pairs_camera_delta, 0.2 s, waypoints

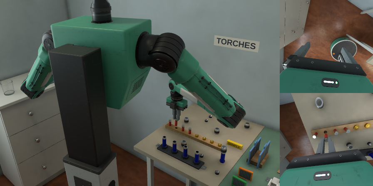R 207 140 1488, 4 89 45, 75 27 -60, 13. L -367 -76 1706, 4 90 44, 89 17 -42, 110. Base. Camera 1661, -4 -90 -44

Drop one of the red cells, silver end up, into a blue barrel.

R: position x=-17 y=-6 z=-39 rotation rx=-0.2 ry=+0.0 rz=+0.1 grip=-4 | L: position x=+0 y=+0 z=+0 | base forward=+0 left=+0 turn_left=+0.0
